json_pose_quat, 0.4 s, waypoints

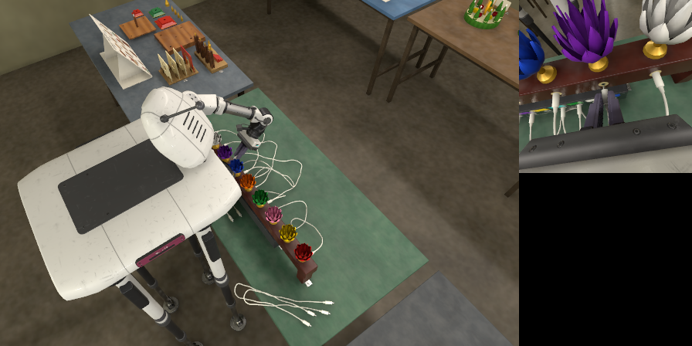R 476 249 935, -68 1 -73, 2 100 0, 10. Base. Camera -5 -652 2248, 32 47 -82, 82 -58 -2
{"arm": {"position": [0.476, 0.249, 0.935], "rotation": [0.367, -0.007, -0.930, -0.004], "gripper": 0.010}, "base": [0.000, 0.000, 0.000]}

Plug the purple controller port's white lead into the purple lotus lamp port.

{"arm": {"position": [0.463, 0.250, 0.935], "rotation": [0.373, -0.013, -0.928, -0.008], "gripper": 0.000}}
